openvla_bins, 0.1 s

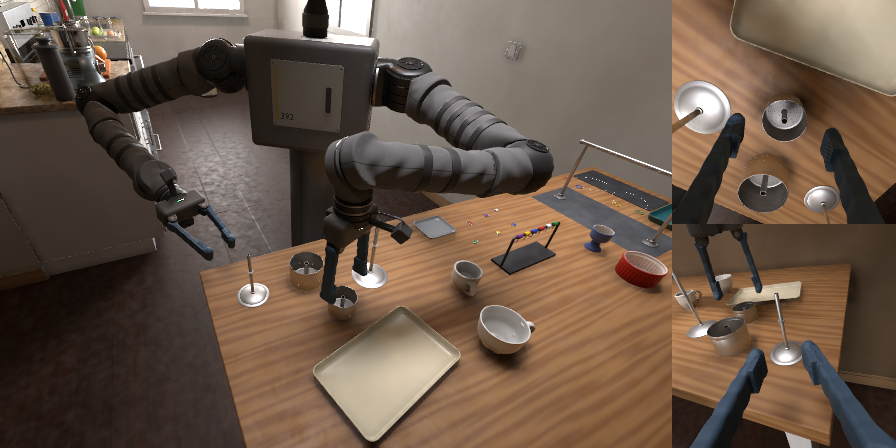R -254 48 727, 73 61 -33, -64 42 -65, 40. L 17 110 657, -6 81 58, -64 41 -65, 86. Camera 553, 6 -81 -58

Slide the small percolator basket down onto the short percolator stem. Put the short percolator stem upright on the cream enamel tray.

134 133 126 128 128 128 82 128 132 131 128 128 128 177
